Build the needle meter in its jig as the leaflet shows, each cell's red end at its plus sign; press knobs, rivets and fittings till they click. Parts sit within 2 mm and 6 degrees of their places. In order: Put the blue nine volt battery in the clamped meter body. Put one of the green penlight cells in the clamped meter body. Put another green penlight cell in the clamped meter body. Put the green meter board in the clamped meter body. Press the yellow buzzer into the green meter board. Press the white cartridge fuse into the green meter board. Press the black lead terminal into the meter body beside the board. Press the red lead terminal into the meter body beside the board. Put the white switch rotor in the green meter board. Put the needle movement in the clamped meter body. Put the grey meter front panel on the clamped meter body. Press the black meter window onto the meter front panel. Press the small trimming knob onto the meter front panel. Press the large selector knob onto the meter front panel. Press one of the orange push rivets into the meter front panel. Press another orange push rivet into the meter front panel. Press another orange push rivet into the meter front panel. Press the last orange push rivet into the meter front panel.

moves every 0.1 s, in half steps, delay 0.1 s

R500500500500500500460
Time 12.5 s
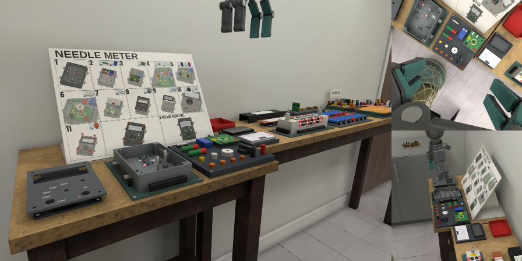C515 R526482397500600500563500578112e564363302

R493500503500492500460
R484500509502476502460
R471500517503456505460
R457500525504438509478
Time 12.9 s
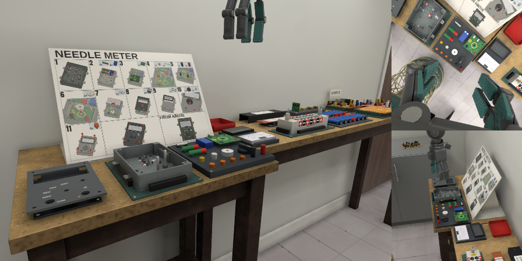C515 R524482399499600500553500585071e566362304

R448500527504426511500e558490584
R444500530504418513500e562494598
R442500530502418513500e561502611
R444500530500420512500e558510616
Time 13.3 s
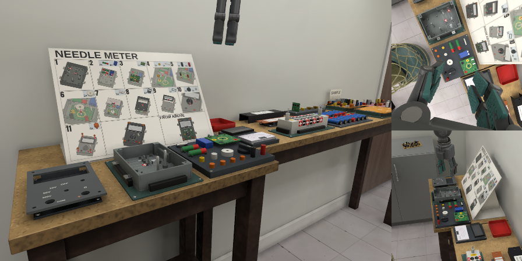C515 R513482405491600500499500600057e577360321

R453510526498430510500e545518610
R462528520496444509500e527524598
R471556513497460508500e507528587
R480586509499474504500
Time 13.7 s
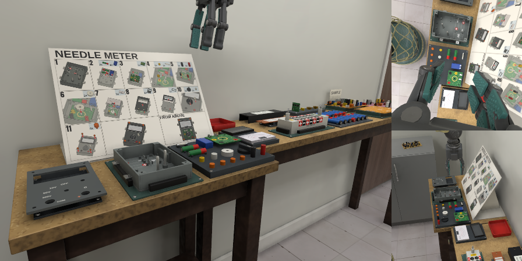C515 R503486410485599493453500588057e586364344

R489604504500486502500
R496608501500494502500
R500606500
R500606498
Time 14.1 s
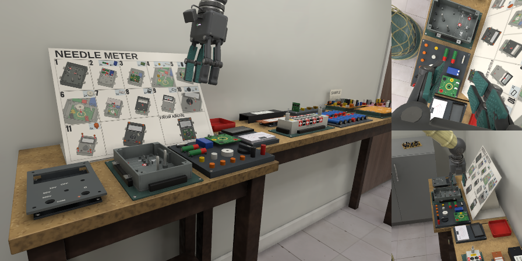C515 R501508411485598491444500583057e581371359

R500606498500500500500e455540549
R498606500e453544548
R498588500e460540544
R500568498e472532533
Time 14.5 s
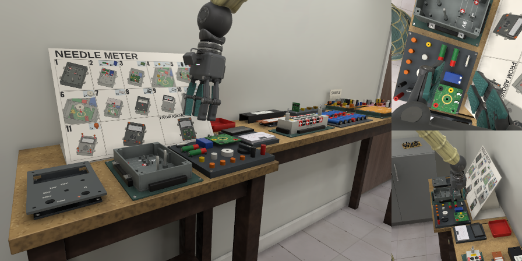C515 R501531411485598490444500583057e572380371

R502544498
R500526498
R500512500
R500506500
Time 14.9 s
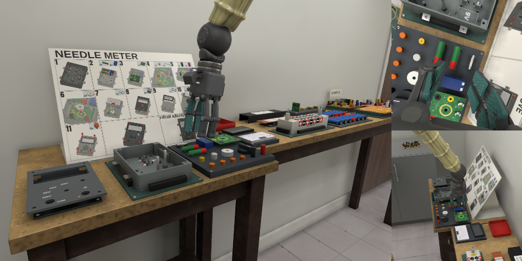C515 R501540411485598491444500583057e567386376

hold
R500500498
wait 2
R500502500
R500512498
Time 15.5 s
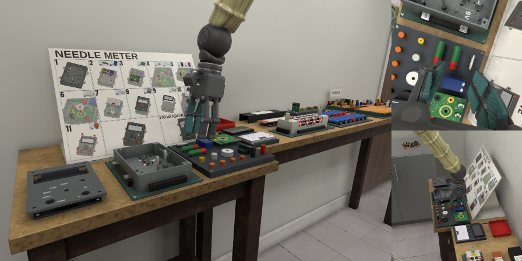C515 R501541411485598491445499583057e567386377

R500520498500502500500
R500520498
R500514500
R500506500
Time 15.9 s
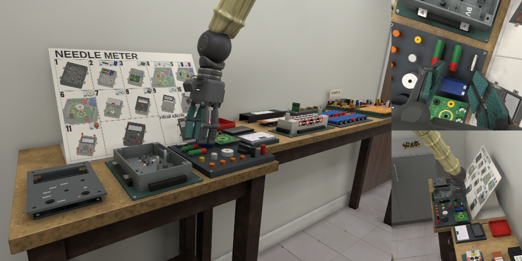C515 R501544411485598491445500584057e565388378

R500502500
R500502498
hold
hold
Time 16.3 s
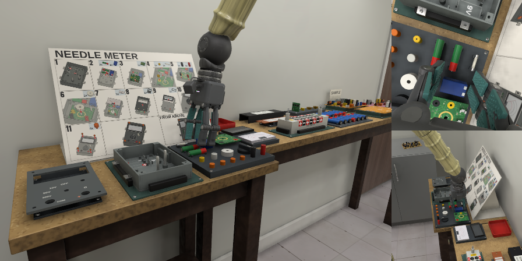C515 R501545411485598491445499584057e565389379

hold
R500498500500500500482
hold
hold
hold
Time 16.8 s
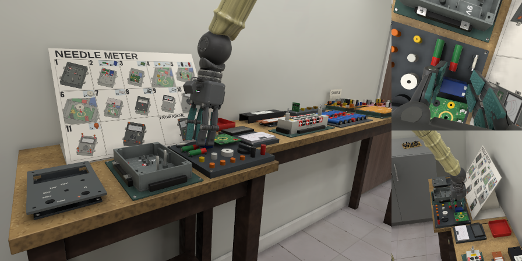C515 R501545411485598491445499584047e565388379

R500490500
R500470500
R493452493
R479440482
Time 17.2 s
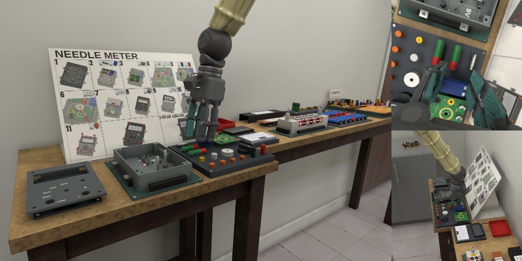C515 R501541411485598491445499584047e566387378

R459444468
R437458452e467480447
R424478439e448490450
R418494436e443500457
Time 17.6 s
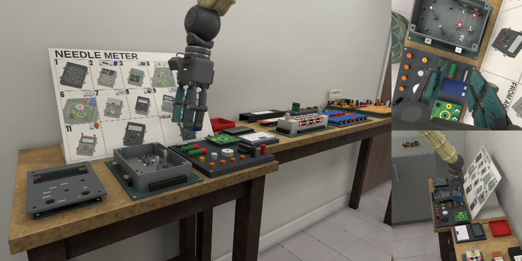C515 R491531403485598491445499584047e564381368

R422508439e441510467
R427522442
R441532455
R462536473
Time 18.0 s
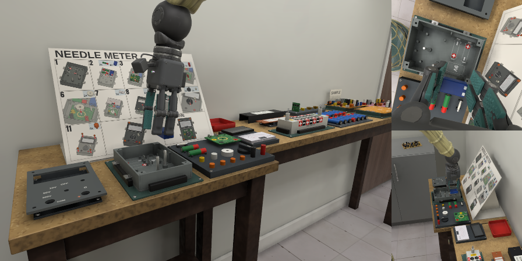C515 R473535389485599491445500584047e548384359

R482532487
R496520497
R500512498
R500506498
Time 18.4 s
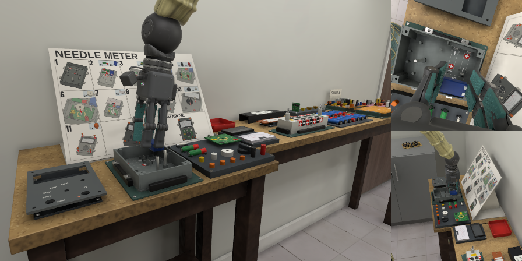C515 R471540388485598490445500584047e545387361

hold
R500500500
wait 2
R500508500
R500514500500498502500
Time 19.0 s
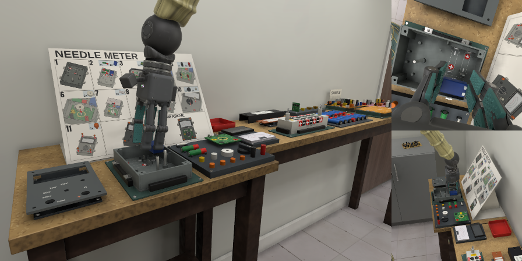C515 R471540387485598491445500584047e544387361

R500520500
R500520500
R500516498
R500510498
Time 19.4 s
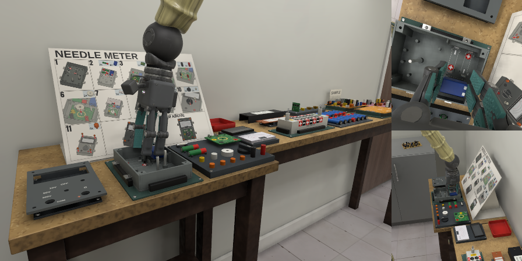C515 R471544388484598490445499583047e543390364

R500506498
hold
hold
R500504500
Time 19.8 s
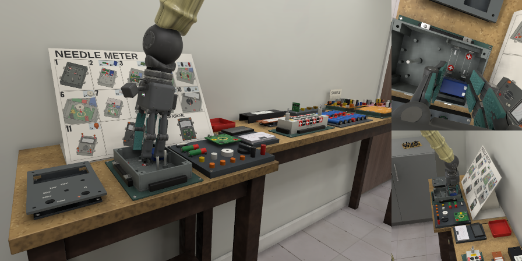C515 R471545387484598491445498583047e542390363

R500502500
hold
R500502498
R500502498500500498500
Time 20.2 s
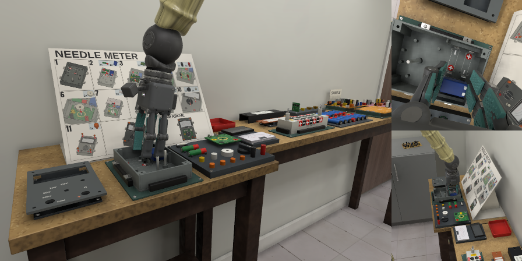C515 R471545387484598491445499583047e543390364

hold
R500502498
R500504498
R500504500
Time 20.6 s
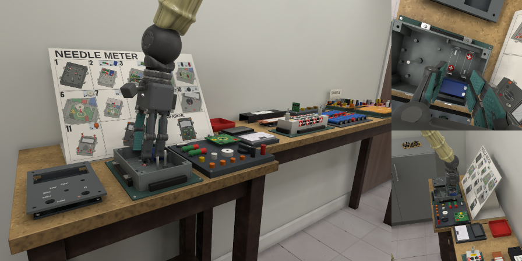C515 R471545387485598491444499583047e542390363

R500504500
hold
hold
R500512500
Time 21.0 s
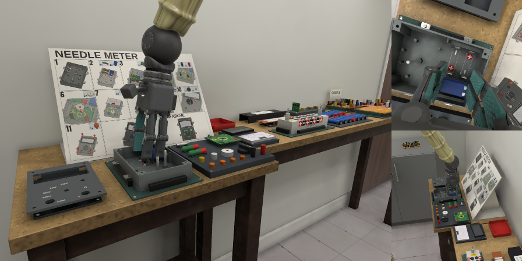C515 R471545387485598491444499583047e542390363

R500520500
R500526500
R500528500
R500530500
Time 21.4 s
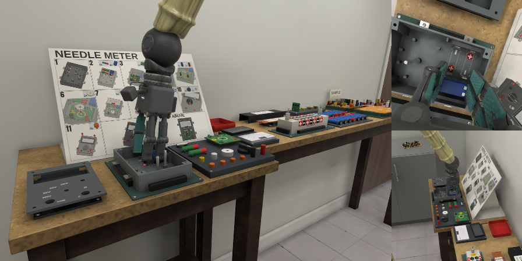C515 R471547387485598491444499583047e541391364

hold
R500516500
R500502500
R500500500
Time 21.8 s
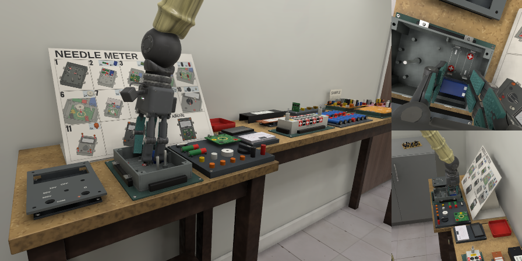C515 R471547387485599491444499583047e541391363

hold
hold
R500500500498500502510
R500500500498500502504
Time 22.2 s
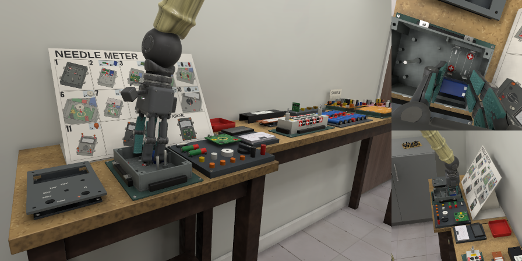C515 R471547387485598491445499583047e541391364

R500488500
R498470502e507482481
R498456500e513474474
R500454498e518474479
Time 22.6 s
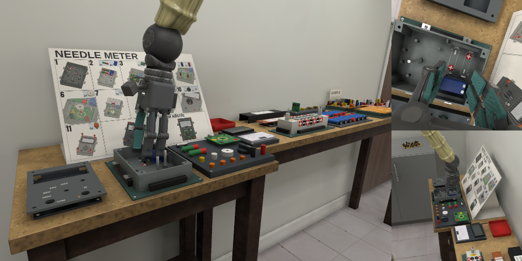C515 R471543387484598490444499583051e543390363

R502466500e517482487
Re509492494
R500498500
hold
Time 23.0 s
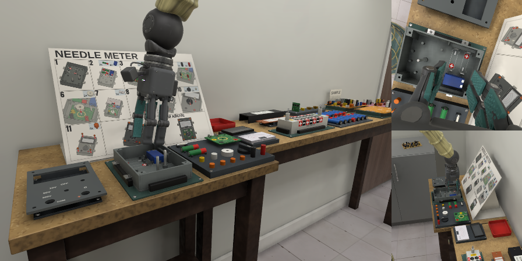C515 R471537387484598490444499583051e546386360

hold
R517500505500502500471
R539500511
R562500517
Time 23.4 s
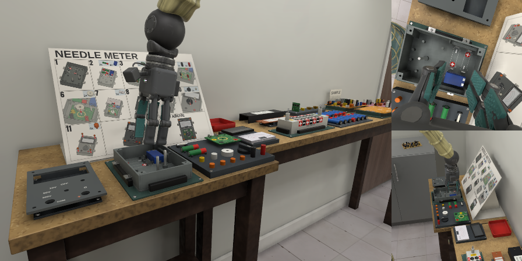C515 R473537388484598490445499584047e547385360

R580500520
R584504521
R578508520500502498500
R560510517
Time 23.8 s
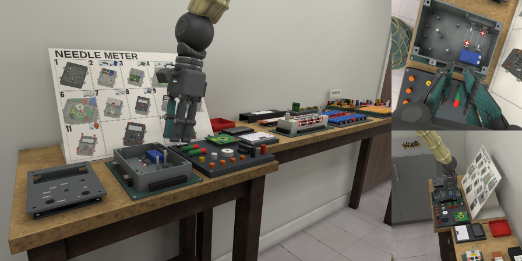C515 R490538392484598490445499584022e557383365

R539510511
R521510506
R512508502
R506506501
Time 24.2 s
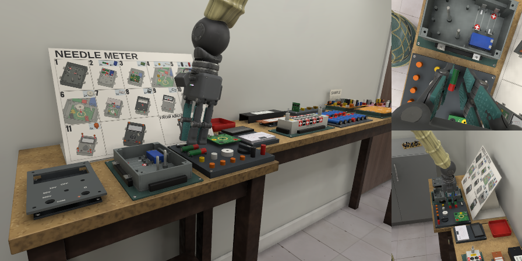C515 R497540395484598491446499584022e563382368

R502504500
hold
hold
hold
R498514498500498500500
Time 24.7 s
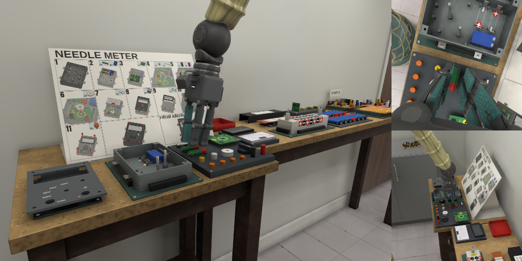C515 R498541395485598491446500584022e563383369

R498528498500496500500
R500528498
R500518500
R500510498
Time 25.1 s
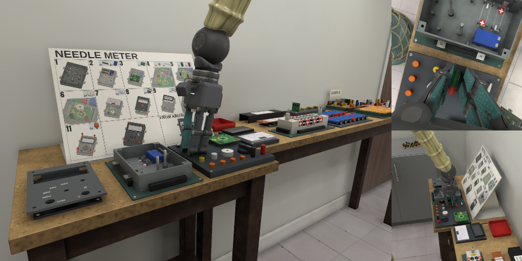C515 R498546395485598490444500583022e560386372

R500506498
R500502500
hold
hold
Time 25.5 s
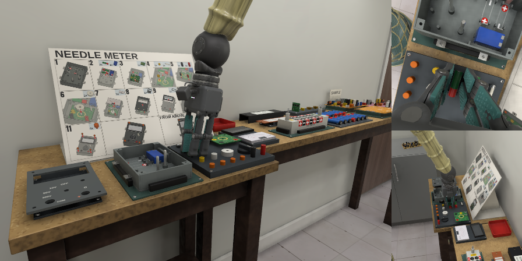C515 R498547395485598490444500583022e560386373

hold
R500500500500500500478
hold
hold
hold
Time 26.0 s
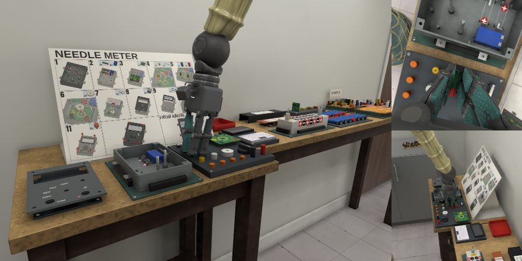C515 R498547395485598490444500583013e560386373

hold
Re508502510
Re520504522
Re527508529
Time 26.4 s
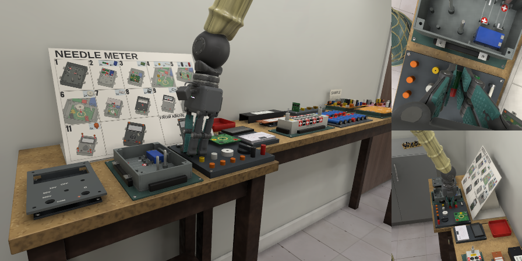C515 R498547395485598490445500583013e561386373

Re531510530
R498500498e529510530
Re529512530
Re531512532
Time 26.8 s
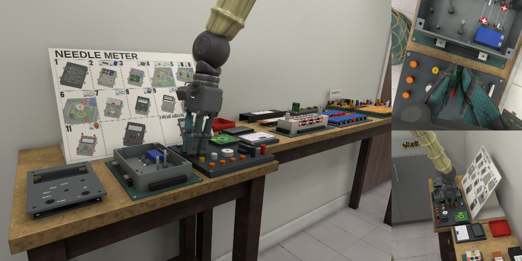C515 R498547395485598490445499583013e567388379

Re533514532
Re533516532
Re533518532
Re532518534
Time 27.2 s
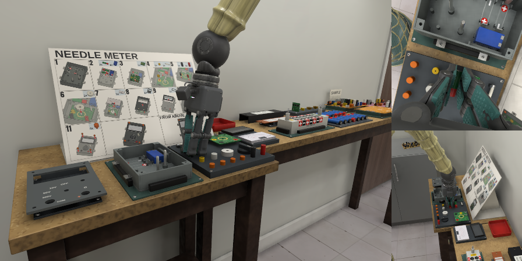C515 R498547395485598490445499583013e573391386

Re534520537
Re536524537
Re538528537
Re540530540
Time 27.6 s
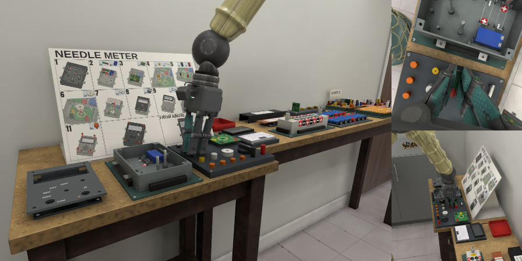C515 R498547395485598490445499583013e580396394

R500502498e539534542
Re541538542
Re541542542
Re543546544
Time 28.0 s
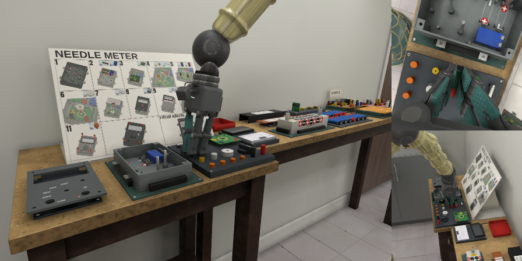C515 R498547395485598491445499583013e589402402

Re543552544
R498502498e543556544
Re543560544
R498488498e537542529
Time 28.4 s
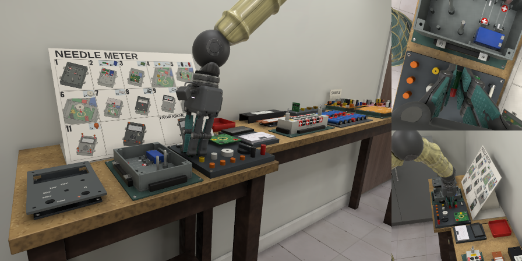C515 R498547395485598491445499583013e598413411

R500466498e531510508
R492446497500518500500e515474484
R481440494500548500500e493444462
R471452493500570500500e463426445
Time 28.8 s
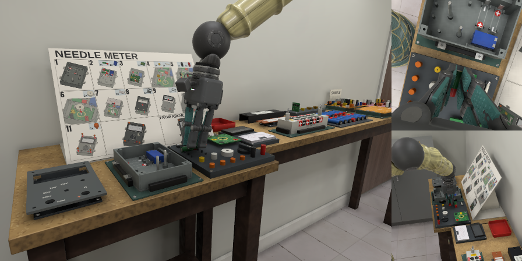C515 R497540395484598491449499586013e605416413

R465472492500582500500e435418431
R463486493500590500500e413416419
R463494493500592500500e399420409
R465498492500592500500e392428401
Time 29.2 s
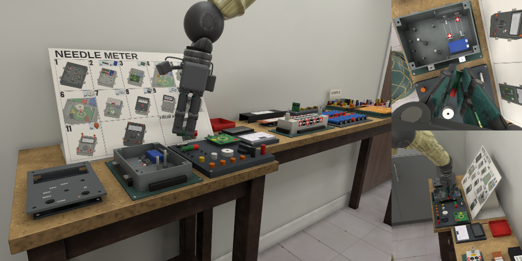C515 R491534393481598501505500600013e592399399

R467498492500592500500e389438395
R467498492500592500500e390450391
R465498492500592500500e395464396
R465498492500592498500e402478401
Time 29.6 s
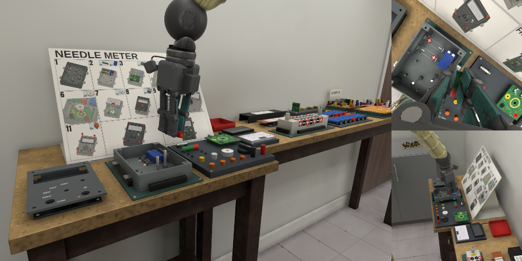C515 R483533392486598511567501574013e569386378

R465498492500592500500e409490408
R465498492502592500500e416498416
R465498492502590500500e420504425
R465500492500590500500e425512432
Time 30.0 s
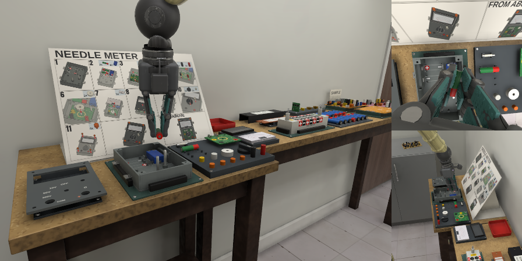C515 R475533390498598518600501506013e545383354

R465502492500592500500e433518443
R467506492500590500500e442524461
R467510492500588502500
R473520493500574502500
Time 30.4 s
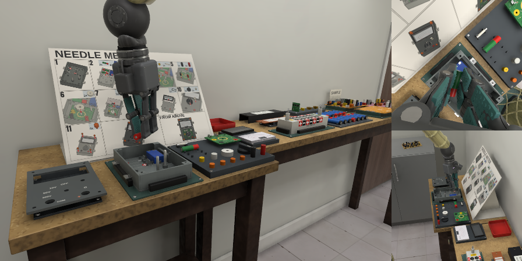C515 R468534388508598515586500449013e535386346

R479526492500554500500
R489526496500534500500
R494520499500516502500
R498514500
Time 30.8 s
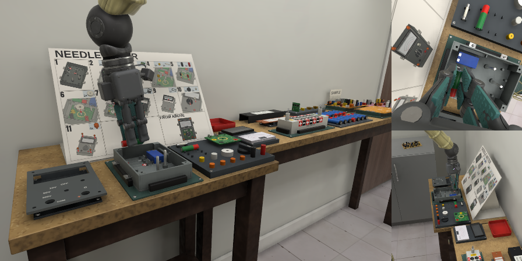C515 R463539387514599510557500418013e524392341

R500508500500500500500
R500504500
hold
hold
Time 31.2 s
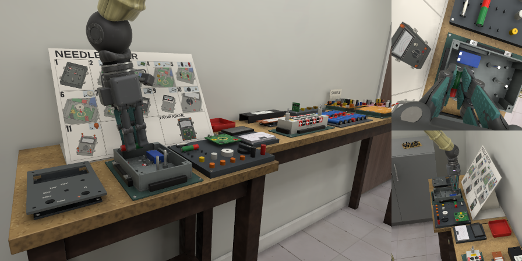C515 R463541387514599509555500417013e523394341

hold
R502506500
R504514501500500498500
R504520499e491512506
R500520498e491512506
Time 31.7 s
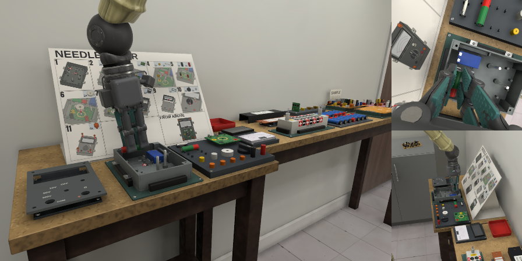C515 R463543387514599509555500417013e522395341

R500518500e491510504
R500514500e491508503
Re496504501
R500502498
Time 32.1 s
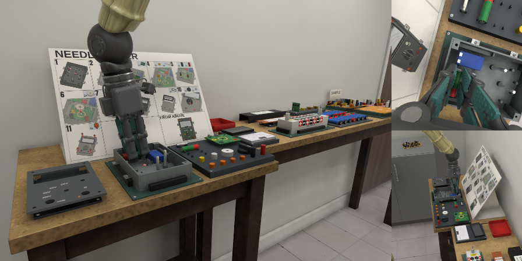C515 R464546387514599509555500417013e520397342

hold
hold
R500506500
R500514500
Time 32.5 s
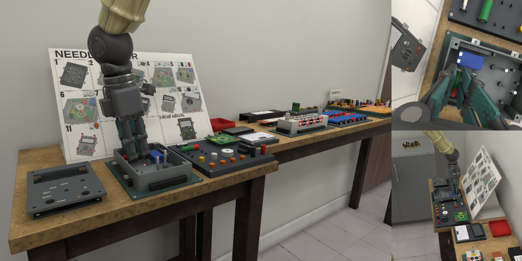C515 R464547387514599509555500417013e520397342

R500520500
R500522500
R500516500
R500516500
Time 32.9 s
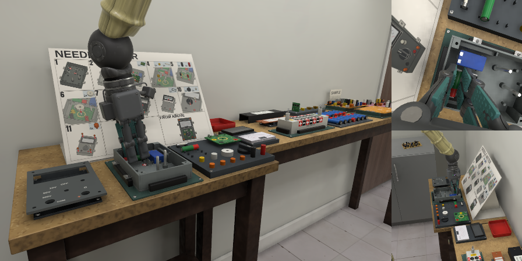C515 R464549387514599509555500417013e519398343

R500510500500500498500
R500502500
R500500500
hold
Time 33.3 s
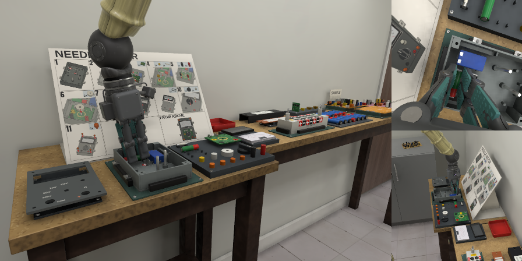C515 R464549387514599509555500417013e519398343

hold
R500500500500500500510
R500500500500500500504
hold
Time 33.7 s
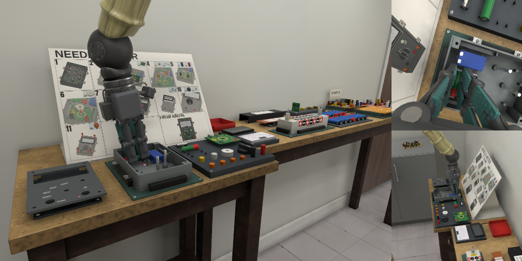C515 R464549387514598509555500417013e519398342

hold
R500492500
R500480500
R500468500e517482497
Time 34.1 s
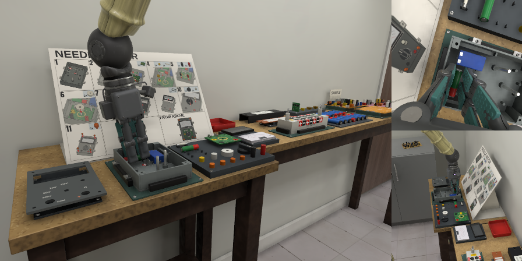C515 R464548387515598509555500417017e519398342

R500458500e521478494
R500458500e522478492
R500466498e518482493
R500478498e511488498
